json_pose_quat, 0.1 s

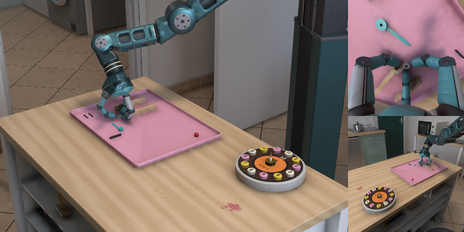R 573 42 6, 0 0 -100, 51 -86 0, 29, tips 0 -24 137, 19 11 136, -19 11 137. Base. Camera 684 1746 860, -15 -88 -45, -98 18 -2
{"arm": {"position": [0.573, 0.042, 0.006], "rotation": [0.000, -0.964, -0.266, 0.002], "gripper": 0.029, "thumb": [0.000, -0.024, 0.137], "index": [0.019, 0.011, 0.136], "middle": [-0.019, 0.011, 0.137]}, "base": [0.000, 0.000, 0.000]}

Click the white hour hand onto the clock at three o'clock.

{"arm": {"position": [0.574, 0.042, 0.004], "gripper": 0.025, "thumb": [0.000, -0.023, 0.137], "index": [0.018, 0.011, 0.136], "middle": [-0.018, 0.011, 0.137]}}
